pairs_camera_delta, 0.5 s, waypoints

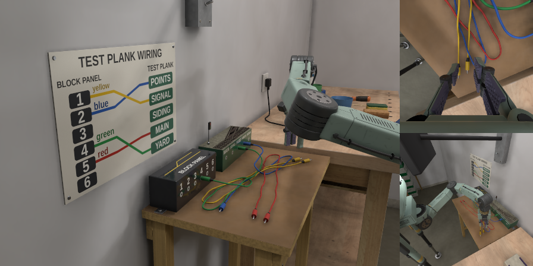R 315 28 1212, -1 96 29, -56 -24 79, 30. Base. Camera 1304, 0 -96 -28

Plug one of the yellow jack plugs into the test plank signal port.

position x=+40 y=+40 z=+43 rotation rx=-0.1 ry=-0.5 rz=-0.6 grip=-14 | base forward=+0 left=+0 turn_left=+0.0
